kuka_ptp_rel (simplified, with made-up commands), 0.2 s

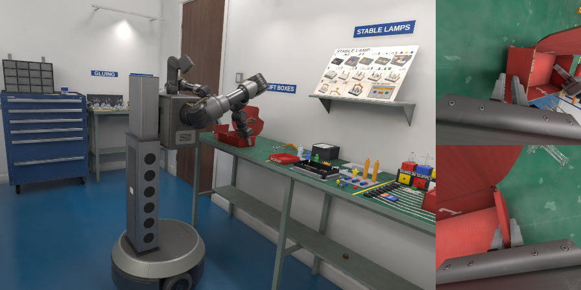R joints 119 8 -124 112 -58 -14 10, 568 -95 24, 50 1 -86, 2 -100 0, 9. L joints 120 44 -118 112 -44 16 -17, 540 191 82, 20 -47 -86, -8 -88 46, 14. Torso joints 551. Base. Camera -667 -1408 418, 58 78 -23, 81 -59 7

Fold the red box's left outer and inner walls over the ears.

R: GRIP(8.6)
L: PTP_REL {A1 0.76, A2 -4.33, A3 1.63, A4 -0.07, A5 -1.67, A6 -1.12, A7 4.30}
L: GRIP(42.3)
